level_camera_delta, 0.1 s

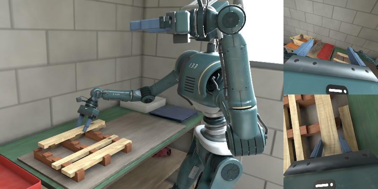R -307 539 1266, -32 83 -46, -81 1 58, 50. L 6 0 661, -93 12 35, 36 5 93, 110. Base. Camera 637, 1 26 97, 100 -4 0

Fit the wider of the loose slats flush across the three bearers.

R481509476500500501486 L500500500500500500500 B500500500
